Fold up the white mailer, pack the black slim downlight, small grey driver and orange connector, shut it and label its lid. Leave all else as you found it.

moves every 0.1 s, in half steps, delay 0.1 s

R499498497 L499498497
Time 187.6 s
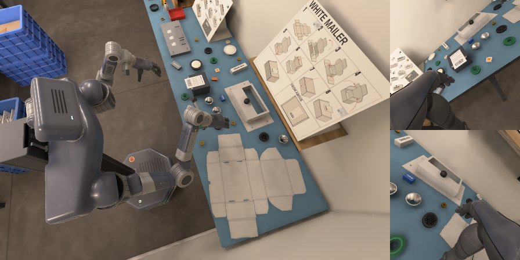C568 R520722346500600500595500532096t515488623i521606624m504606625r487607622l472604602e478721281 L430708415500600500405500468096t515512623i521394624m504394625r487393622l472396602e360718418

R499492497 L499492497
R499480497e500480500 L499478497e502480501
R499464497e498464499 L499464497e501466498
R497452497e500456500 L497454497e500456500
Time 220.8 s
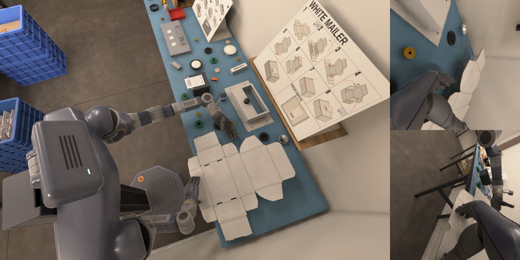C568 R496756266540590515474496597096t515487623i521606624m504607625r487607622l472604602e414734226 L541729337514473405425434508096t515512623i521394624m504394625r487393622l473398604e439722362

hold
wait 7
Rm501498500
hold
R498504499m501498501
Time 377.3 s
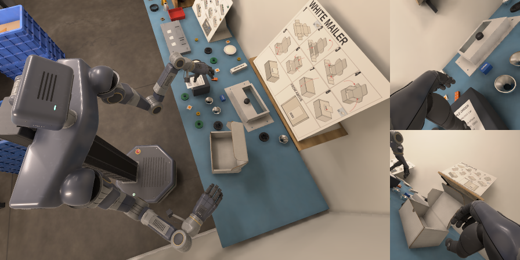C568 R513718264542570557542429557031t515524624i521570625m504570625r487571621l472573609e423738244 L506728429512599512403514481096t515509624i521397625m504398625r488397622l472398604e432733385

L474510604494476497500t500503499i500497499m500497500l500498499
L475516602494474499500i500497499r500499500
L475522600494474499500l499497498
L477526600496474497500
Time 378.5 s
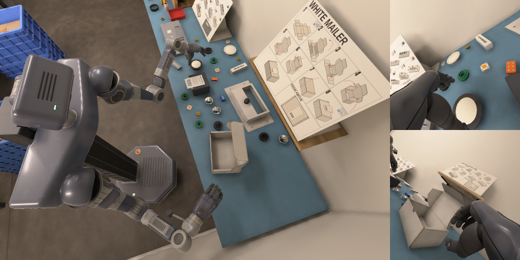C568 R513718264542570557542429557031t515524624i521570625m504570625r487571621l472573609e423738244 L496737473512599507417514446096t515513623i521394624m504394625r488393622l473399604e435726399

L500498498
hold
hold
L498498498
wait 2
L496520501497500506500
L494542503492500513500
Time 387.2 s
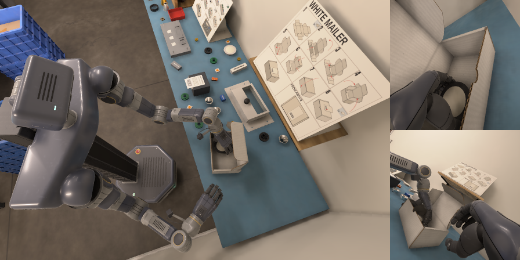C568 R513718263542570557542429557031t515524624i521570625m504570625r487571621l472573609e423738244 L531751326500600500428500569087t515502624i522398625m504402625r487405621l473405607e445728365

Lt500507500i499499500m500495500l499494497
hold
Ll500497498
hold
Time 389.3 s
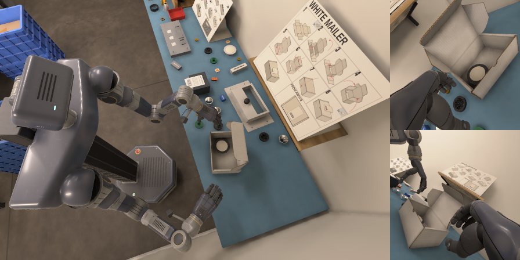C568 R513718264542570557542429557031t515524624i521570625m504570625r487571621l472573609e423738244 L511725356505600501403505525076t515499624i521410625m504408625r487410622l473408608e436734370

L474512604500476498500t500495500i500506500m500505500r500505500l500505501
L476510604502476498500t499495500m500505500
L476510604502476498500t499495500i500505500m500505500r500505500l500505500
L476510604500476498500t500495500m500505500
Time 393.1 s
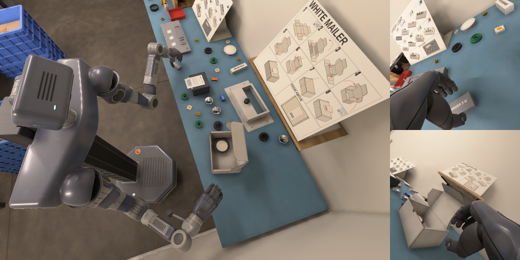C568 R513718264542570557542429557031t515524624i521570625m504570625r487571621l472573609e423738244 L461746473502600502434503425049t515485624i521421625m504421625r487420622l473418609e424735391

L496532499
L498516498
hold
hold
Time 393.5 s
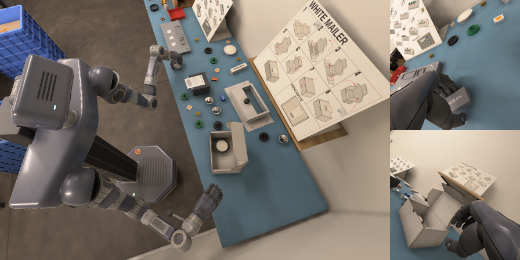C568 R513718264542570557542429557031t515524624i521570625m504570625r487571621l472573609e423738244 L461752473500600500434500425049t515485624i521421625m504421625r487420622l473418609e424735390

hold
Lt500495500i500505500m500505500r500505500l500506500
hold
Lt500495500i500505500m500505500r500505500l500505500
Lt500496500i500505500m500505500r500505500l500505500
Lt500496500i501505500m500505500r500505500l500505500
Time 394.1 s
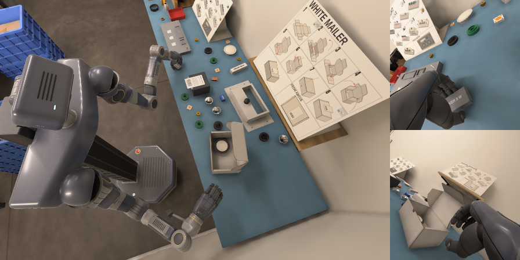C568 R513718264542570557542429557031t515524624i521570625m504570625r487571621l472573609e423738244 L461752473500600500434500425039t515480624i520426625m504426625r487425622l473424609e424735390

Lt500496500i501505500m500505500r500505500l500505500
Lt500501500i500502500m499500500r500505500l500505500
Lt500492498i500503499m500501499r500505500
L498500500t501484496i499506498m500503499r500502500
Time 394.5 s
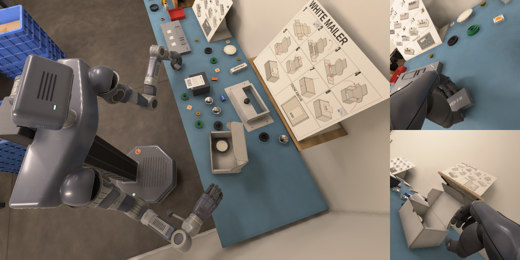C568 R513718264542570557542429557031t515524624i521570625m504570625r487571621l472573609e423738244 L461752473500600500434500425034t515479625i521431626m504430625r487431622l473430609e424735390

Lt501478495i500509498m501505499r500503499
hold
Li500511498m500505499l500501500
Lt500481495m500506498
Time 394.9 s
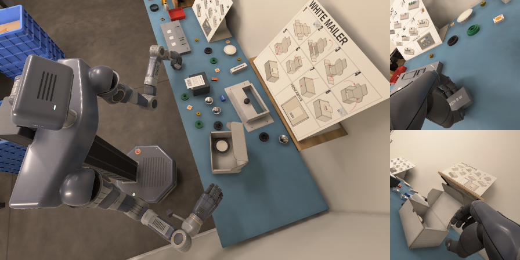C568 R513718264542570557542429557031t515524624i521570625m504570625r487571621l472573609e423738244 L461752473500600500434500425031t516476624i521430625m504431625r487431622l473433609e424735390

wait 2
L498474500
L501450492
L511442461500512498500
L522446426500524498500
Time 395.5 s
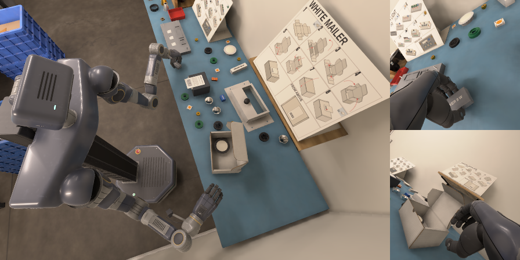C568 R513718264542570557542429557031t515524624i521570625m504570625r487571621l472573609e423738244 L462745472500600500433500425031t516476624i521431626m504431625r487431622l473433609e425734391

L528450409500528498500
L533454405498528498500
L537460406498528498500
L541466406498528498500
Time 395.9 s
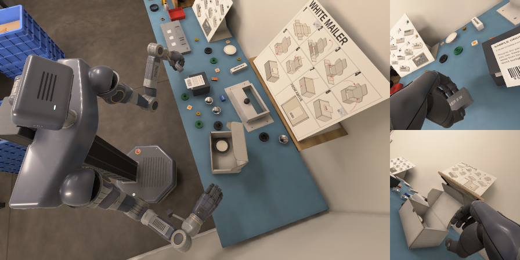C568 R513718264542570557542429557031t515524624i521570625m504570625r487571621l472573609e423738244 L467736455502600501421502439031t516476624i521431626m504431625r487431622l473433609e425735388

L546472409498528498500
L550478410500528498500
L552486408500526498500t499481495i499511497r501503499
L554492408498526498500
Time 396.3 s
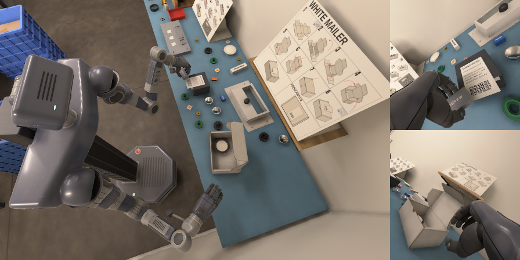C568 R513718264542570557542429557031t515524624i521570625m504570625r487571621l472573609e423738244 L478730435503600500410503456031t516476624i521431626m504431625r487431622l473433609e426736383

L554496410498526498500
L554498410500524498500
L550502408500524498500
L545504405498524498500
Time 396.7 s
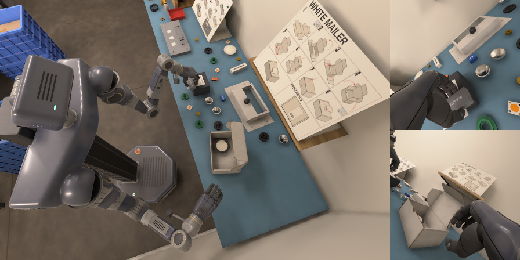C568 R513718264542570557542429557031t515524624i521570625m504570625r487571621l472573609e423738244 L490729415504600500403504474031t516476624i521431625m504431625r488431622l473433609e426737379

L541506403498524498500
L535506402500526498500
L529506399500526498500
L525504398499526496500
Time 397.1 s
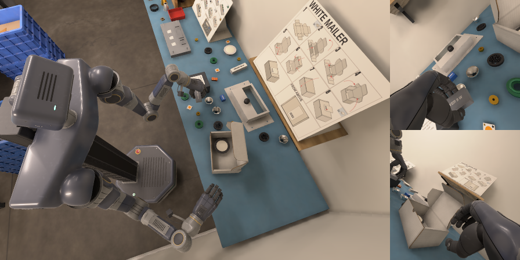C568 R513718264542570557542429557031t515524624i521570625m504570625r487571621l472573609e423738244 L499731394505600499400504493031t516476624i520431625m504431625r488431622l473433609e426738374

L522502398498526498500
L520500396498528498500
L520496396498528498500
L518494397500528498500
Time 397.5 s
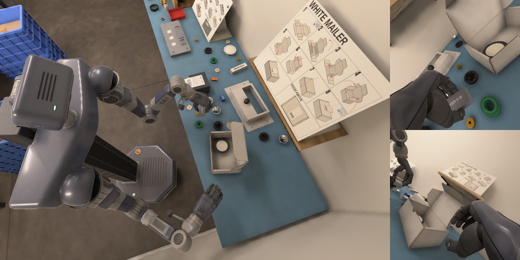C568 R513718264542570557542429557031t515524624i521570625m504570625r487571621l472573609e423738244 L505732371506600497401506513031t516476624i520431625m504431625r488431622l473433609e426738371

L520490398501528496500t498481495i500511497
L522488398499528496500
L523488400498528498500
L527486401500528498500
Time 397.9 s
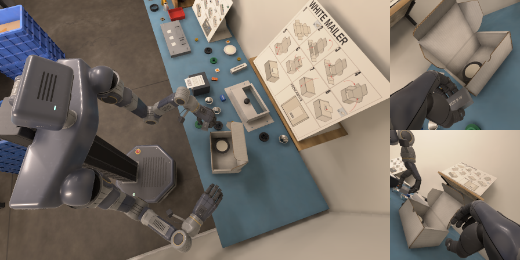C568 R513718264542570557542429557031t515524624i521570625m504570625r487571621l472573609e423738244 L510730348507600496406508534031t515477624i521431625m504431625r488431622l473433609e431737368

L529486401500526498500
L531486401498526498500
L531486401499528496500
L533486403499528496500
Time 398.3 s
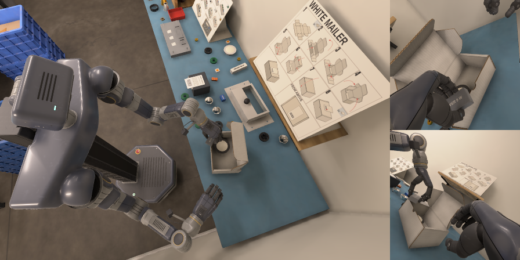C568 R513718263542570557542429557031t515524624i521570625m504570625r487571621l472573609e423738244 L518727323507600494417509555031t515477624i521431625m504431625r488431622l473433609e443730362

L530488413498524498500
L526490429498520498500
L515494460
L504496488
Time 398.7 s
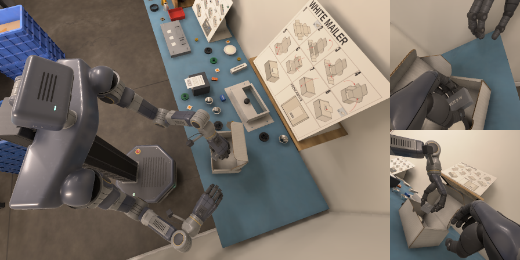C568 R513718263542570557542429557031t515524624i521570625m504570625r487571621l472573609e423738244 L524725306507600493427510568031t515477624i521431625m504431625r488431622l473433609e450724358

L498498502500500498500
hold
L499504504
L512532504502500502500
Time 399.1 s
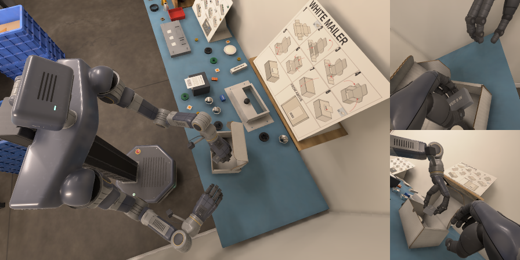C568 R513718263542570557542429557031t515524624i521570625m504570625r487571621l472573609e423738244 L524725304507599493428510569031t515477624i521431625m504431625r488431622l473433609e451724357

L526560501505500507500
L532574500505500507500
L532572500505500505500
L528570502505498505500t500481495
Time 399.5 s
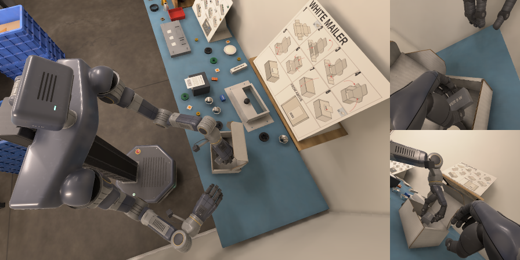C568 R513718263542570557542429557031t515524624i521570625m504570625r487571621l472573609e423738244 L529736304504600496428505569031t515477624i521431625m504431625r488431622l473433609e451724357

L524560501505498505500
L514544502504500503500
L504526503t500485497i500508499m500504499r500502499
L496512501t500495499i500503499m500501499r500501500
